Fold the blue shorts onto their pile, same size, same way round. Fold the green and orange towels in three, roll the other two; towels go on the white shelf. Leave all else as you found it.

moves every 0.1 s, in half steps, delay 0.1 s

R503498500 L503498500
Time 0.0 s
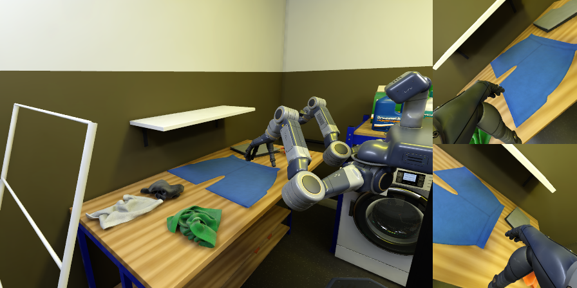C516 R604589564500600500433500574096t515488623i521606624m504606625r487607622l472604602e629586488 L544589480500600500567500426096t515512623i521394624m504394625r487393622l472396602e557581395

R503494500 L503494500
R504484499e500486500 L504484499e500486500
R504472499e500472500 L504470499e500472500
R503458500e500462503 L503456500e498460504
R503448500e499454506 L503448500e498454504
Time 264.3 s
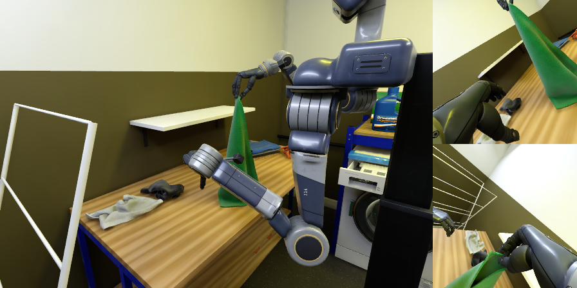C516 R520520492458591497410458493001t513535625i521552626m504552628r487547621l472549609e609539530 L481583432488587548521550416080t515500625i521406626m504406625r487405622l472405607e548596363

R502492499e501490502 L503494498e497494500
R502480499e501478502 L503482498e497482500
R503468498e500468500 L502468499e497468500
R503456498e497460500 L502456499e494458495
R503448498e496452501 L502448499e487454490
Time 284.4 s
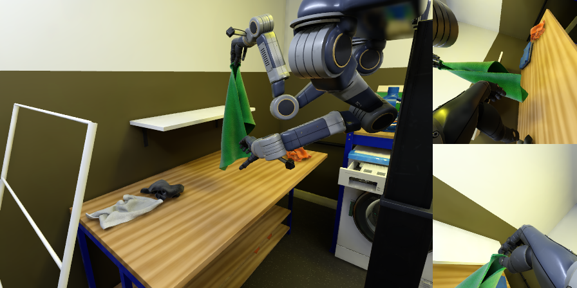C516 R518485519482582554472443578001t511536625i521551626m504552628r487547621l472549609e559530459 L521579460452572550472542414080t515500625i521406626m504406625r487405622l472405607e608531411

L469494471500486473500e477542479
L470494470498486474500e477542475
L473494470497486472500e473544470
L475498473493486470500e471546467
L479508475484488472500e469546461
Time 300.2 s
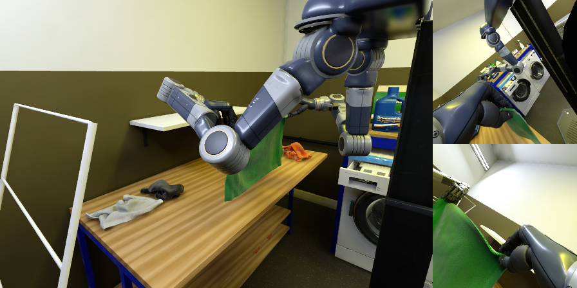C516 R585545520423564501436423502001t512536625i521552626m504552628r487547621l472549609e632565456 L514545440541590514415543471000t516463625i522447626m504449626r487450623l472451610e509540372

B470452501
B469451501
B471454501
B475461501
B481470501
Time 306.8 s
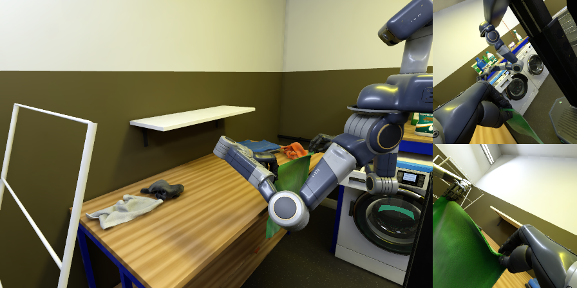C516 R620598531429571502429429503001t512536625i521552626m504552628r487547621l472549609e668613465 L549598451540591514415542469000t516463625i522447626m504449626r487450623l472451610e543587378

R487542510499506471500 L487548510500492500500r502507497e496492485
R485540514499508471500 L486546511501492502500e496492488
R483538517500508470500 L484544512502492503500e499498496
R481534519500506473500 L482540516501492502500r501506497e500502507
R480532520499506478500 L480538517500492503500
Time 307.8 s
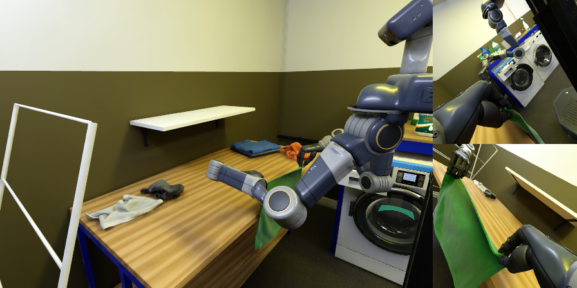C516 R609620541467594503406467512001t512536625i521552626m504552628r487547621l472549609e662613473 L538619460538590519419543459000t516463625i522447626m504449626r487450623l472451610e540585384

R468516534500506483500 L465522526501494502500
R473512530500504487500 L471516521500494503500
R479508523502504489500 L479512515
R491502514 L488506507
hold
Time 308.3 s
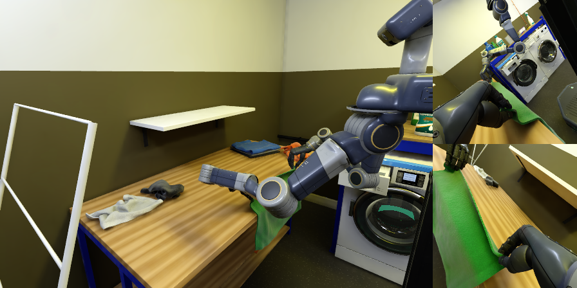C516 R602624547479598502403479515001t512536625i521552626m504552628r487547621l472549609e656612479 L531624467538590520421543456000t516463625i522447626m504448626r487449623l472451610e538582391

L499500498
hold
hold
hold
hold
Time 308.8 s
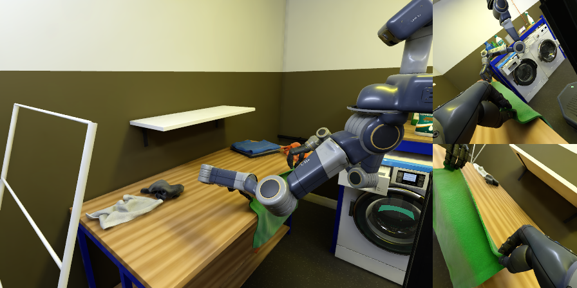C516 R601624548479598503403479515001t512536625i521552626m504552628r487547621l472549609e656612479 L530624467537590521421543457000t516463625i522447626m504448626r487449623l472451610e537582391

hold
hold
hold
hold
hold
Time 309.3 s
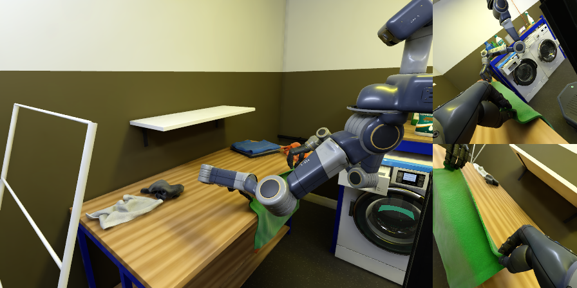C516 R601624548479598503403479515001t512536625i521552626m504552628r487547621l472549609e656612479 L530624467537590521421543457000t516463625i522447626m504448626r487449623l472451610e537582391

hold
hold
hold
hold
hold
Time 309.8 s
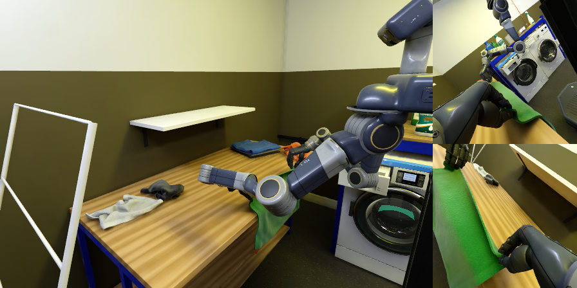C516 R601624548479598503403479515001t512536625i521552626m504552628r487547621l472549609e656612479 L530624467537590521421543457000t516463625i522447626m504448626r487449623l472451610e537582391

hold
hold
hold
hold
hold
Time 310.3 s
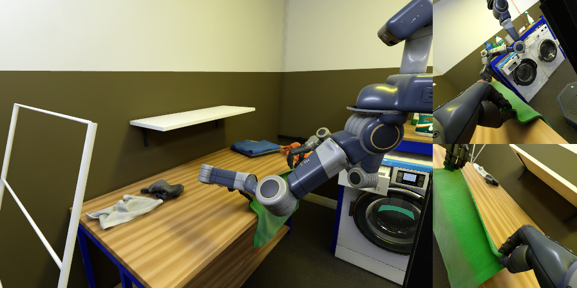C516 R601624548479598503403479515001t512536625i521552626m504552628r487547621l472549609e656612479 L530624467537590521421543457000t516463625i522447626m504448626r487449623l472451610e537582391

hold
hold
hold
hold
hold
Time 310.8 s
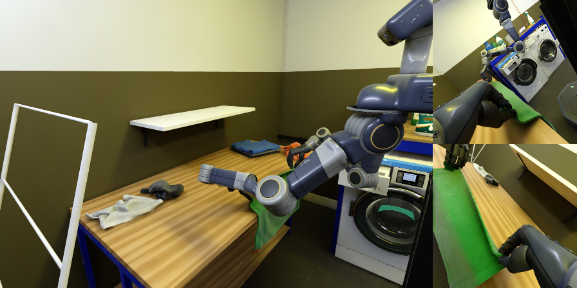C516 R601624548479598503403479515001t512536625i521552626m504552628r487547621l472549609e656612479 L530624467537590521421543457000t516463625i522447626m504448626r487449623l472451610e537582391

hold
hold
hold
hold
hold
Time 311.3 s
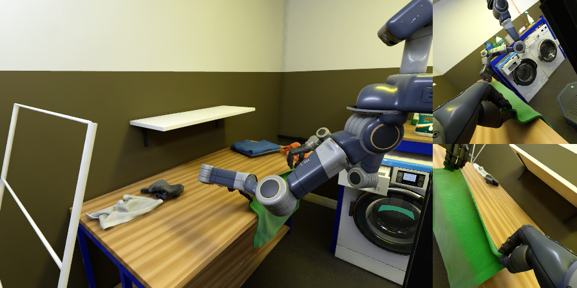C516 R601624548479598503403479515001t512536625i521552626m504552628r487547621l472549609e656612479 L530624467537590521421543457000t516463625i522447626m504448626r487449623l472451610e537582391

hold
hold
hold
hold
hold
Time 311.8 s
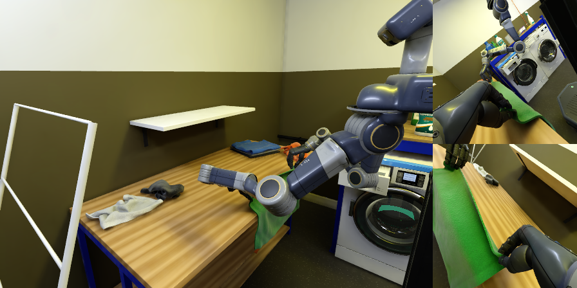C516 R601624548479598503403479515001t512536625i521552626m504552628r487547621l472549609e656612479 L530624467537590521421543457000t516463625i522447626m504448626r487449623l472451610e537582391

hold
hold
hold
hold
hold
B501500500
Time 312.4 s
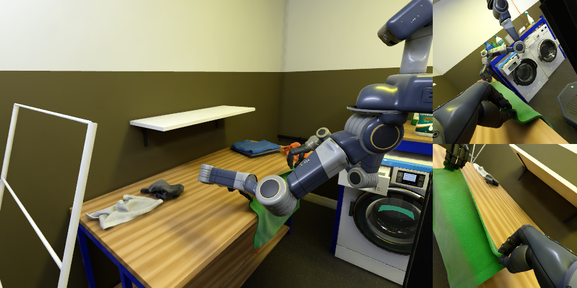C516 R601624548479598503403479515001t512536625i521552626m504552628r487547621l472549609e656612479 L530624467537590521421543457000t516463625i522447626m504448626r487449623l472451610e537582391

B507500500
B516500500
B526500500
B534500500
B541500501
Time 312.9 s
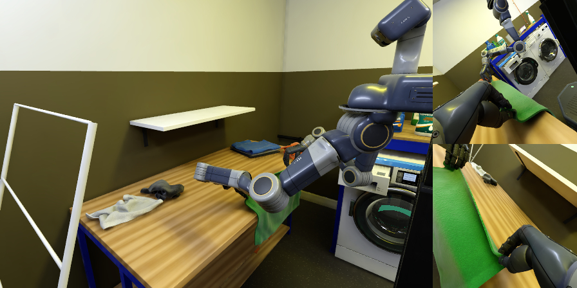C516 R594624554479598503403479515001t512536625i521552626m504552628r487547621l472549609e648612486 L523623474537590521421543457000t516463625i522447626m504448626r487449623l472451610e530582399

B547500501
B551500501
B553500500
B554500500
B553500501
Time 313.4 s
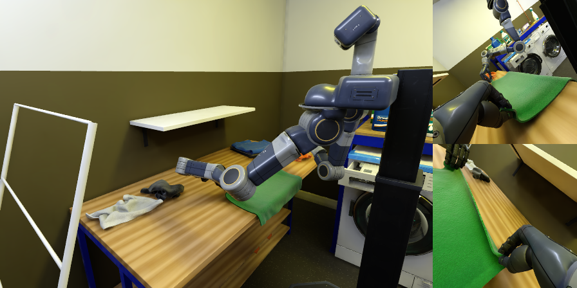C516 R572624573479598503403479515001t512536625i521552626m504552628r487547621l472549609e627612505 L501624493537590521421543456000t516463625i522447626m504448626r487449623l472451610e508582417

B551500501
B547500501
B541501500
B533501500
B525500500
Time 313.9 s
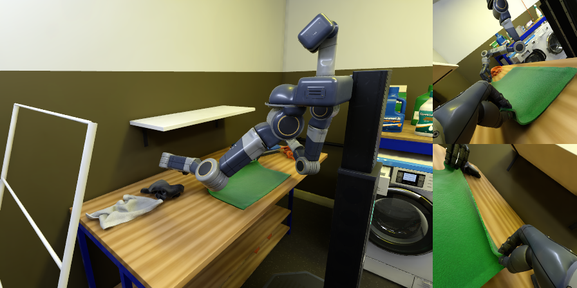C516 R553625589479598502403479515001t512536625i521552626m504552628r487547621l472549609e608612521 L482624508537590521421543456000t516463625i522447626m504448626r487449623l472451610e490582432

B517500501
B508500500
hold
hold
hold
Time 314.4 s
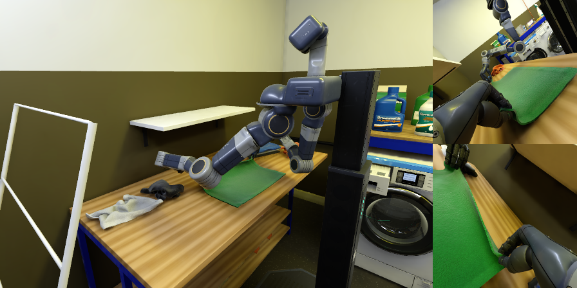C516 R550624592479598503403479515001t512536625i521552626m504552628r487547621l472549609e605612524 L479623511537590521421543456000t516463625i522447626m504448626r487449623l472451610e487583435

hold
hold
R494502505499500496500 L496502505
R489506508498500491500 L493504508498494504500
R484510515499502486500 L488510511496490508500
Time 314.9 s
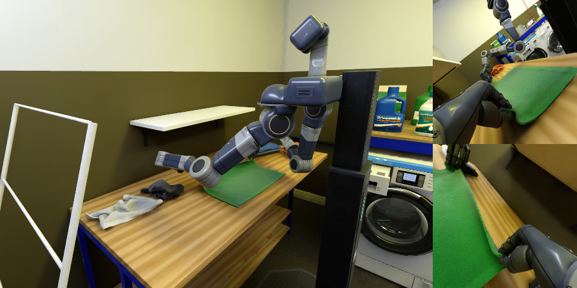C516 R548625592482598501403482515001t512536625i521552626m504552628r487547621l472549609e604612525 L478624512536591521421542455000t516463625i522447626m504448626r487450623l472451610e486582436

R478514521500502480500 L485516514494488509500
R475520523501502477500 L482518516493486510500
R473522525499502476500 L482520516491484512500
R477522522498502474500 L482522513492484513500
R480522520499502476500 L486522511492484513500
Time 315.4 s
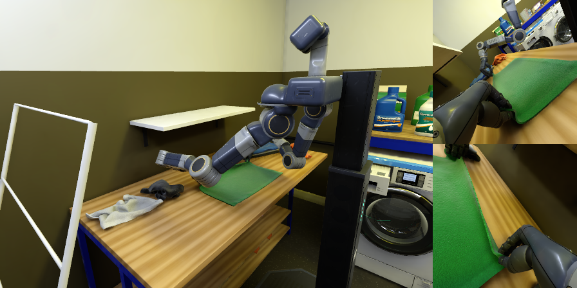C516 R542631597502600498401502515001t512536625i521552626m504552628r487547621l472549609e596608533 L473629517526595519424532443000t516463625i522448626m504448626r487449623l472451610e486582437

R485518516502502479500 L488518507494486509500
R492512513501502484500 L490514503495490506500
R497506510501502492500 L494508499496494505500
hold
R504500505503500498500 L498502497
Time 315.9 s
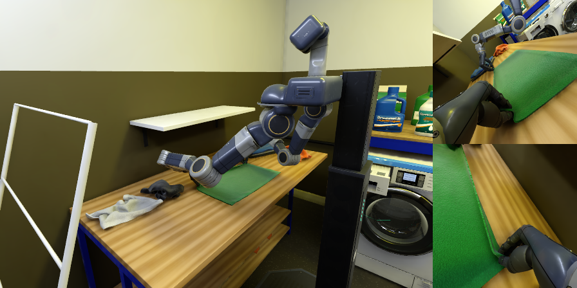C516 R539635599513599496402513515001t512536625i521552626m504552628r487547621l472549609e592606536 L471632518521596517427527438000t515463625i522448626m503448627r487449624l472451610e486582437

hold
Rt506532486m501487493l500500501
Rt505520492i499492497m500496496r499507501l498507502
Rt503498498i500511501m499513500r499518502l498517502
Rt502483499i500523499m499521498r499526501l499523500
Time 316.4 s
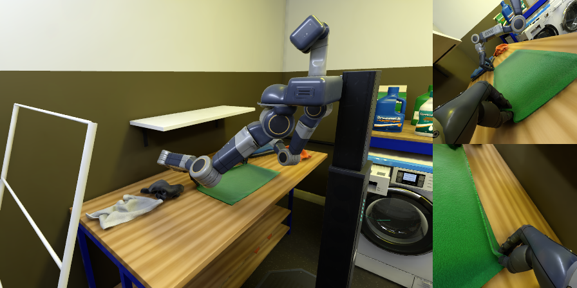C516 R540635599513599497402513515004t514537624i522556627m504557627r486555623l471557611e592606536 L471632518521596517427527437000t515463625i522448626m503448627r487449624l472451610e486582437

Rt502478500i499521499r500517499l502521499
Rt500483501i499519497m500513498r502509498
Rt500493500i499512497r501507499l501507499
Rt500499500
Ri500500501r500503500
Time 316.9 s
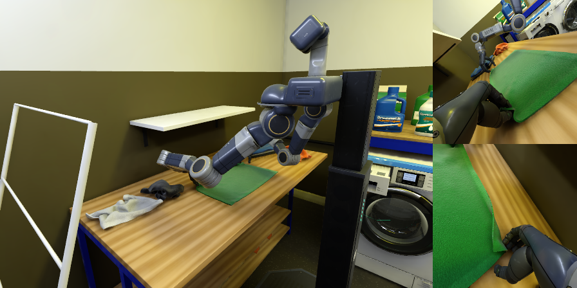C516 R540635600514599498402514516048t515516624i520582623m504577625r487577621l472579609e592606536 L471632518520597517427526437000t515463625i522447626m504448626r488456620l472451610e487583437

Ri501495502
hold
hold
Ri500498500
hold
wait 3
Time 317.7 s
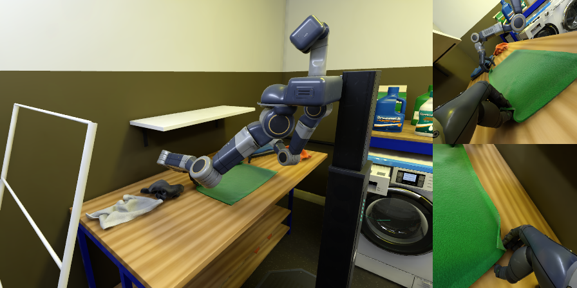C516 R540635600514599498402514516045t515517624i521577625m504577625r487577621l472579609e592606536 L471632518520597517427526437000t515463625i522447626m504448626r488456620l472451610e487583437

hold
R490496493501504502500
R479492488501510504500
R472492493500512507500
R467496502502514509500
R459498518503516510500
